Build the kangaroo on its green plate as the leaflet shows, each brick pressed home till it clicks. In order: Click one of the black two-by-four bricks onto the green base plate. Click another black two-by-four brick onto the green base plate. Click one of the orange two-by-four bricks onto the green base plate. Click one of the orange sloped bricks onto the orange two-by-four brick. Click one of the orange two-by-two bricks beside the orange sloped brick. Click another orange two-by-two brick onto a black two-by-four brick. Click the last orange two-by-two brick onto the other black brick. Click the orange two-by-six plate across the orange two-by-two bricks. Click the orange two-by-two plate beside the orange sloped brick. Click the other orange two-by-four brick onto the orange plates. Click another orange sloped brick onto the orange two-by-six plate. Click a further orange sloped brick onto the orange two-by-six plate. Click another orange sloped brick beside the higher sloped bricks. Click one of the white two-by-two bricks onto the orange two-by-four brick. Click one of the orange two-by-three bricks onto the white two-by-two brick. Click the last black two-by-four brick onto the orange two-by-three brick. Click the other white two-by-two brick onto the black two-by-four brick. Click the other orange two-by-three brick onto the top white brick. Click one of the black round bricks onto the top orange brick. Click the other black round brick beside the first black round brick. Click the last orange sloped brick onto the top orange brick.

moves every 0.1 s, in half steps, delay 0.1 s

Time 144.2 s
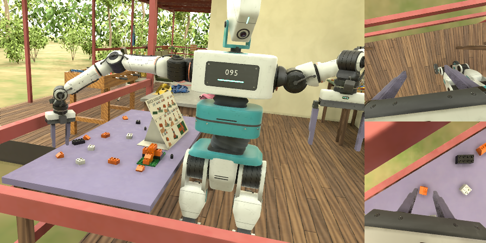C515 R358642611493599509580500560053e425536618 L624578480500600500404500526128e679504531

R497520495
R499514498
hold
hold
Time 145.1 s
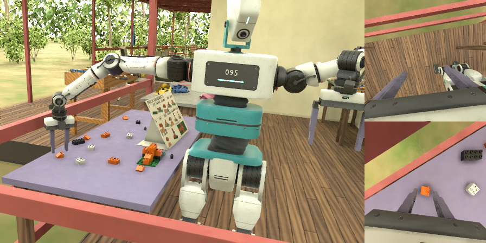C515 R358651610493599510581500559053e422539609 L624578480500600500404500526128e679504531

R498522501
R498512500
R500506500
hold
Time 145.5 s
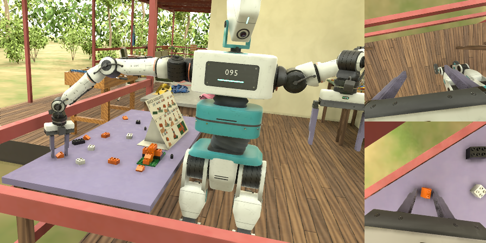C515 R358655610493599510581500559053e421541604 L624578480500600500404500526128e679504531

hold
R500500500500500500460
R500500500500500500460
R500500500500500500460
R500500498500500500460
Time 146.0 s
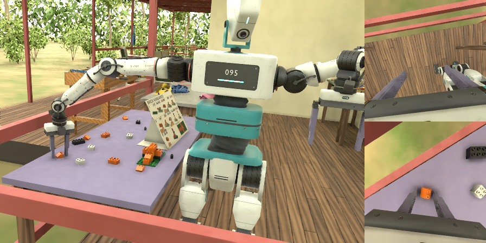C515 R358655610493599510581500559034e421541603 L624578480500600500404500526128e679504531

R500500498500500500490
R500500500500500500490
R500500500500500500490
hold
R500500500
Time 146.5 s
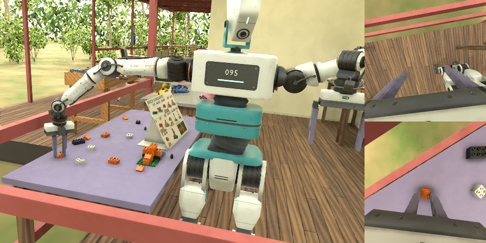C515 R358655610493599510581500559031e421541604 L624578480500600500404500526128e679504531

hold
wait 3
R502478499500498500500
R505458497500492500500
R517460488498468500500e520470569 Le500500500
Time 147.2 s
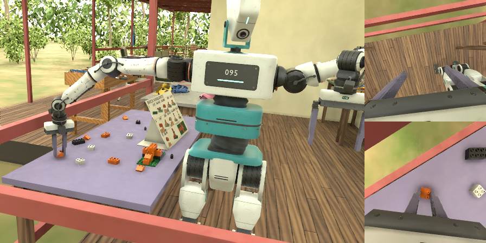C515 R358652610493599510580500560031e422540606 L624578480500600500404500526128e679504531

R529472476500440500500e524470560
R532480469502424500500
R532486463498420500500
R532492469499420498500
